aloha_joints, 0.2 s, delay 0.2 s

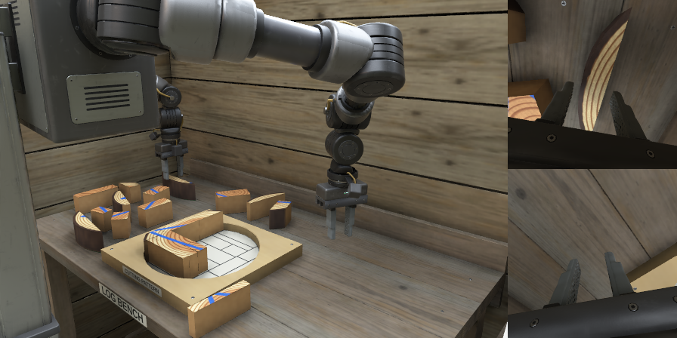R joints 80 25 -114 79 -61 -4 75, 545 -238 109, 0 0 -100, -94 33 0, 34. L joints 71 49 -107 60 -56 4 20, 522 518 80, 0 0 -100, 100 9 0, 50. Torso joints 944. Base. Camera -213 -854 556, 60 74 -29, 77 -63 -1
[1.240, 0.850, -1.873, 1.056, -0.985, 0.070, 0.346, 0.45, 1.388, 0.435, -1.992, 1.386, -1.056, -0.076, 1.302, 0.31, 0.944, 0.000, 0.000, 0.000]

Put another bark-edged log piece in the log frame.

[1.220, 0.834, -1.874, 1.022, -0.968, 0.080, 0.335, 0.25, 1.388, 0.435, -1.992, 1.386, -1.056, -0.076, 1.302, 0.31, 0.944, 0.000, 0.000, 0.000]
